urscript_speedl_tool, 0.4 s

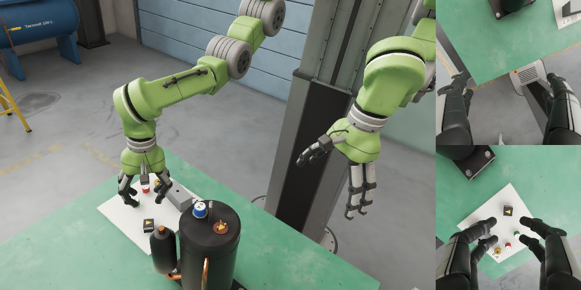R -146 542 492, -3 100 -3, -96 -4 -26, 38, tips 19 -27 147, 18 27 147, -18 27 146, -18 -27 146. L 252 423 432, -11 99 0, -43 -5 90, 126, tips 18 74 147, 18 -74 147, -18 -74 147, -18 74 147. Base. Camera 659, 3 61 79, 100 -5 0

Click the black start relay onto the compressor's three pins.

speedl(in_tool([-0.013, 0.001, 0.079, 0.07, -0.04, 0.25]), a=5) # right
rq_move(177) # right
set_thumb([0.000, 0.000, 0.000]) # right
set_index([0.000, 0.000, 0.000]) # right
set_middle([0.000, 0.000, 0.000]) # right
set_ring([0.000, 0.000, 0.000]) # right
speedl(in_tool([-0.001, 0.001, 0.000, 0.00, 0.00, 0.00]), a=5) # left
rq_move(0) # left
set_thumb([0.000, 0.000, 0.000]) # left
set_index([0.000, 0.000, 0.000]) # left
set_middle([0.000, 0.000, 0.000]) # left
set_ring([0.000, 0.000, 0.000]) # left
set_base([0.000, 0.000, 0.000])
